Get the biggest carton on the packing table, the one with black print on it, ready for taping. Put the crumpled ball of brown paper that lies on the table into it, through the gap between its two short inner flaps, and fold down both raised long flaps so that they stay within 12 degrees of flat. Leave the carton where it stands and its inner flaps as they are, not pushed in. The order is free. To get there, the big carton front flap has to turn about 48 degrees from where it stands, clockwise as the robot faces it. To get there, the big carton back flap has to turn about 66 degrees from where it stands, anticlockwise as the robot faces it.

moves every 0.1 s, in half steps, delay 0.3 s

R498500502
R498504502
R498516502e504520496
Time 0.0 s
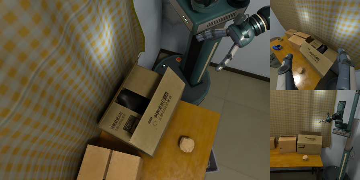C566 R546626341415545471468500595106t500437622i510562623m490562623e565567396

R496532502e502538498
R496546502e504546496
R498552502e505546489
R498548502e505544491
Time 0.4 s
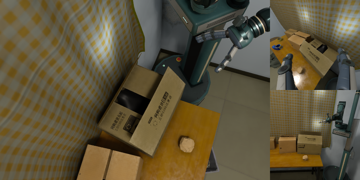C566 R546629341415545471468500595106t500437622i510562623m490562623e565569396

R496542502e504542496
R498538502e502542498
R498534502e500542498
R498522502e498536502
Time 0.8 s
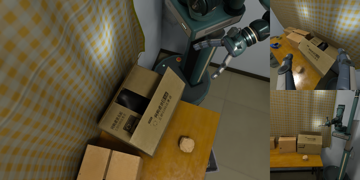C566 R546640341415545471468500595106t500437622i510562623m490562623e565579395

hold
hold
hold
hold
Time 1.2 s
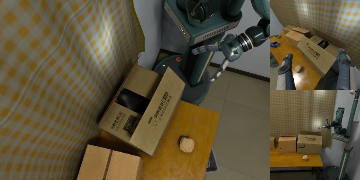C566 R546646341415545471468500595106t500437622i510562623m490562623e565587396

hold
R500512496504492504500t500505500i500495500m500495500
R505526487509484507500
R508538481513476511500t500504500i500496500m500496500
R510546479515470513500t500505501i500497501m500497501
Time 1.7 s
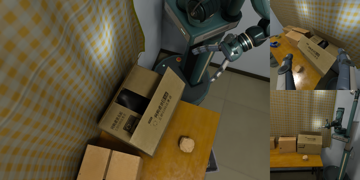C566 R546646341415545471468500595106t500437622i510562623m490562623e565587396

R510548477517468512500t500501500i500499500m500499500
R510546477517470512500t500505501i500496501m500496501
R510548477515470513500t500498499i500502499m500502499
R510548477515468513500t500498499i500501499m500501499
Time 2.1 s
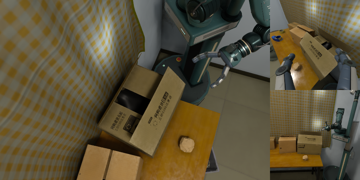C566 R548654337418541461453488587100t500442623i510557624m490557624e568590392

R510548477517468512500
R510548477517468512500
R510552475517468512500
R508556473517468510500
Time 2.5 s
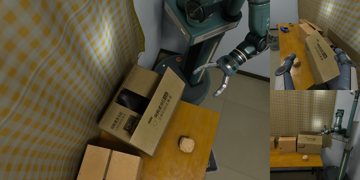C566 R551664331424538447436472572099t500443623i510556624m490556624e573594386

R507562469517468508500
R503570466516468504500
R500582462518468500500
R496590460518468494500
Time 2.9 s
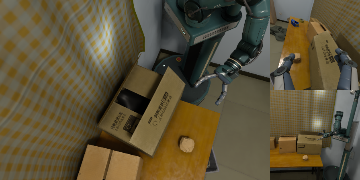C566 R554676325435539435425457550100t500442622i510556623m490556623e576600379

R490594461515474487500
R484596461512480481500
R480598462510488475500
R477596464507496469500
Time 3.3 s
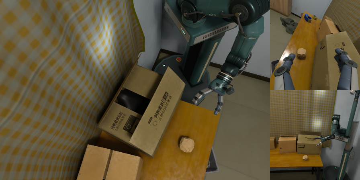C566 R555694316451548427416451525100t500442622i510556623m490556623e575611369

R471590467507502463500
R469582471504506461500
R470574475503510464500
R472564481501514466500
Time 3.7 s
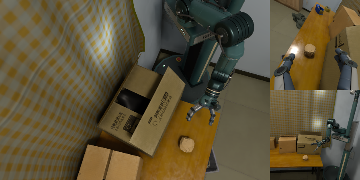C566 R552717307467561428407465513100t500442622i510556623m490556623e565626360

R477548486501512472500
R483532492500508478500
R492516497499504488500
R498502500500502496500
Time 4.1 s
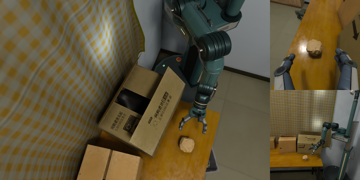C566 R546734301479570432402490520100t500442622i510556623m490556623e553639356

hold
hold
hold
hold
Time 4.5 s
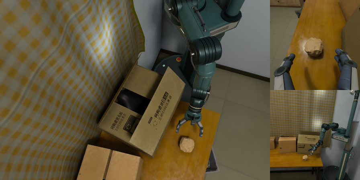C566 R543739300484572433403500524100t500442622i510556623m490556623e548643355

R500498504
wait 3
R497512492
R496530482
R496540474
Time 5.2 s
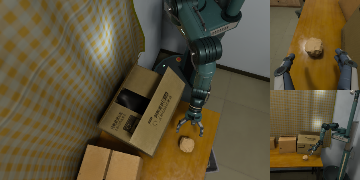C566 R543739300484572433403500524100t500442622i510556623m490556623e549642355

R493544471t500505500i500496500m500496500
R493546471t500513500i500488500m500488500
R493546472i500488500m500488500
R494538476t500509500i500488500m500488500
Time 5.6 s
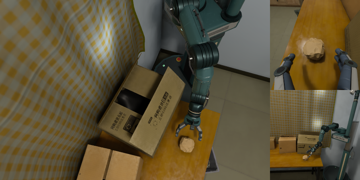C566 R543746295483572433403500524099t500442622i510556623m490556623e548649355

R496528482t500505500i500495500m500495500
R497514492t500504500i500495500m500495500
Rt500502500i500499500m500499500
Rt500498500i500495500m500495500
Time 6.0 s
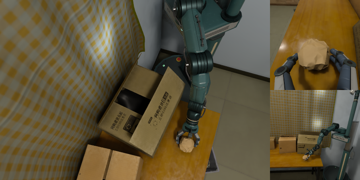C566 R541756289483572433403500524073t500455622i510542623m490542623e547663355

Rt500499500i500498500m500498500
Rt500501500
Rt500507500i500496500m500496500
Rt500511500i500493500m500493500
Rt500510500i500492500m500492500
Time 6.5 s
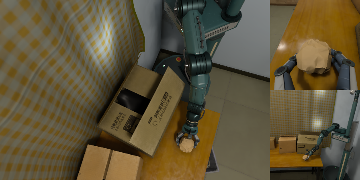C566 R541757288484572433403500524068t500456622i510539623m490539623e547666356

hold
Ri500495499m500495499
hold
R504490504502498500500i500497500m500497500
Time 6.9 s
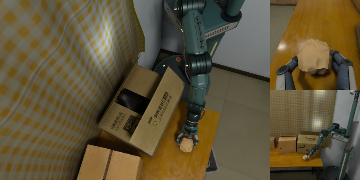C566 R541757288484572433403500524054t500465622i510533623m490533623e547666356

R515468507508494499500t500502499
R523440510512492499500
R528414515516490497500t500501500
R526398520518490494500m500499500
R510392519513494493500
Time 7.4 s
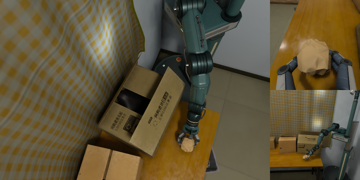C566 R543754288485574434402500522051t500466622i510531623m490531623e547662355

R492392519507496493500t500501500
R471396517503500492500
R457398516499504490500i500499500
R451400517495506488500
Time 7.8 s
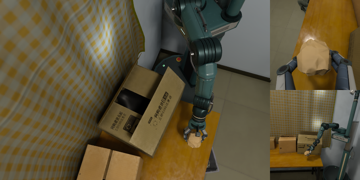C566 R547734291492581442401501516051t500465622i510531623m490531623e547637354

R449404517493506489500
R448406519495506488500
R448406521495506488500
R446408523495508488500
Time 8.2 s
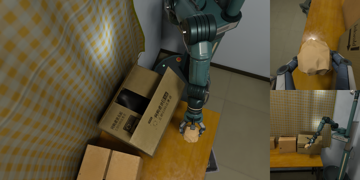C566 R539711295497581442402508518051t500465622i510531623m490531623e537618362

R442412528497508490500
R439416534497508490500
R433424540499510490500e467456555
R428434549503510490500e473460553
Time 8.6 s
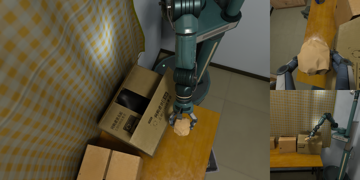C566 R527691299500579438404518522051t500465622i510531623m490531623e526605375

R427448557505510489500e473468553
R426468567507512491500e471478551
R427488575511512493500
R429512579514512495500
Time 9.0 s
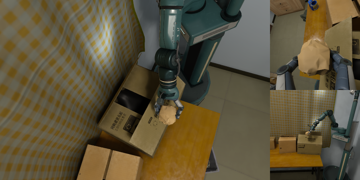C566 R513674307502579438408525529051t500465622i510531623m490531623e518595389

R441528574516510497500
R457532560514506499500
R472528543510504499500
R488514521
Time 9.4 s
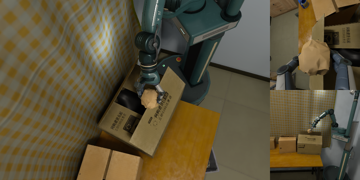C566 R496671322501583444412528539051t500465622i510531623m490531623e512591400

hold
hold
hold
R492522505502500500500
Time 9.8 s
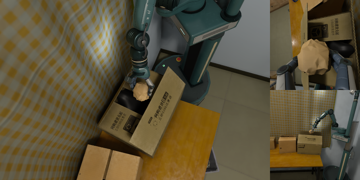C566 R489677332501587450414526544051t500465622i510531623m490531623e508592402

R484546505506500497500
R480558506508500495500
R480564506508498495500
R481566508508498497500
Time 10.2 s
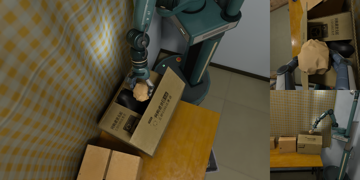C566 R489679332501587451414525544051t500465622i510531623m490531623e507593401

R484566505510498499500
R494564499510498501500
R505564491510498501500
R515564489508498497500
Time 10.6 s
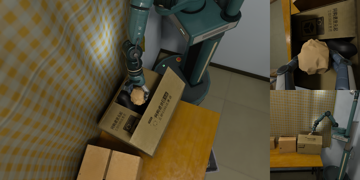C566 R484693332504590457414525545051t500465622i510531623m490531623e500601394

R521560488506498495500
R525558488506498495500
R527558487504498496500
R525556484500500496500t500498500i500503500m500503500
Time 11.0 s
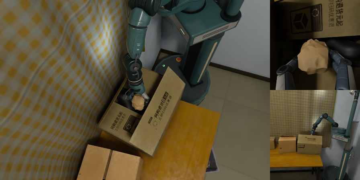C566 R485708331506593464414523545051t500465622i510531623m490531623e497610384

R522554480500500496500t500493500i500509500m500509500
R520550478500500496500t500490500i500513500m500513500
R520542480t500491500m500511500
R513524489498500498500
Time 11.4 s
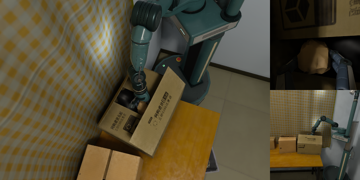C566 R490721327509594467414525545052t500465622i510531623m490531623e498621377

hold
hold
hold
hold
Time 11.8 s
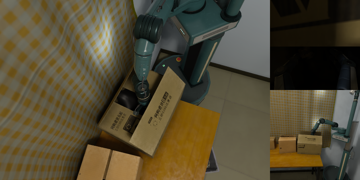C566 R494731322512594467415527545074t500455622i510543623m490543623e499630373

hold
hold
hold
hold
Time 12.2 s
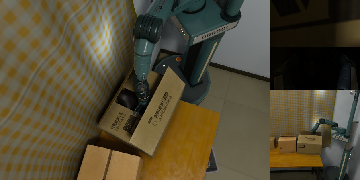C566 R494730322512593466415527545075t500454622i510544623m490544623e499630373

hold
hold
hold
hold
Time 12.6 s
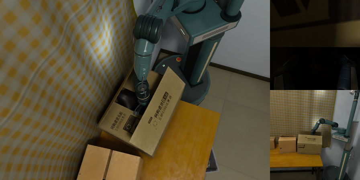C566 R494730322512593466415527545076t500454622i510544623m490544623e499630373

hold
hold
hold
hold
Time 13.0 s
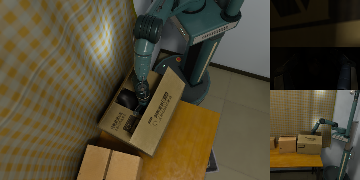C566 R494730322512593466415527545076t500454622i510544623m490544623e499630373

hold
R491474513
R482450524500498502500
R479438532503498508500
R475434532503500512500
R473434529499502512500
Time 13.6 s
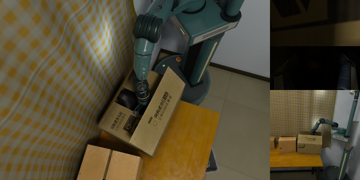C566 R493728323512593466415527545076t500454622i510544623m490544623e498628374

R472432527497502512500
R474420527492502505500
R480410522486502497500
R499404508481504492500
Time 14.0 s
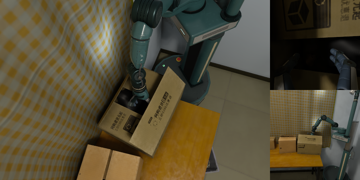C566 R487714329505594466413520545076t500454622i510544623m490544623e498614380

R519400490479504490500
R522400476482502496500
R512402473486504503500t500497500i500504500m500504500
R482414484489504507500t500488500i500512500m500512500
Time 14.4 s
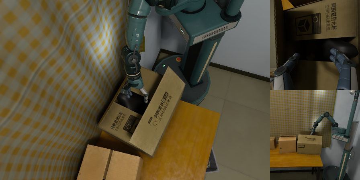C566 R483695332504590457414525545076t500454622i510544623m490544623e499602393

R452434499491504507500t500485501i500514501m500514501
R427464511491504507500
R417494514489504507500i500508499m500508499
R436526504486504505500t500496499m500504499
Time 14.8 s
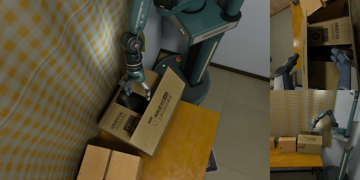C566 R485676327503585448415530544080t500452622i510546623m490547623e505594400

R465550489486504505500
R505558467487504507500t500498499
R542554452489504507500
R563544446497502510500
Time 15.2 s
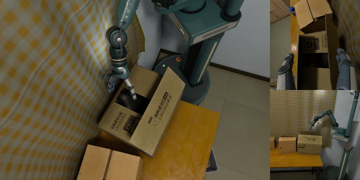C566 R468672328497580440415529544106t500438623i510561623m490562623e497596403

R567538445505500516500
R544550456510500523500
R513564473515502529500
R491564491515502527500
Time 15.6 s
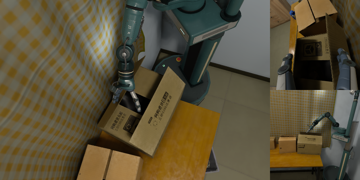C566 R474684318491576436414527544106t500436622i510562623m490563623e498605396

R484556500512500523500
R488550503508500517500m500499501
R496546504505500514500
R500542504503500508500t500501500
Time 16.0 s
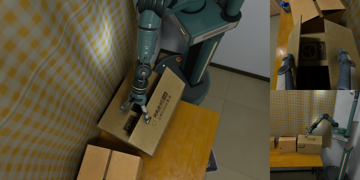C566 R478697311476579444411506546106t500436622i510562623m490563623e504611382

R500536504
R500522504m500499500
hold
hold
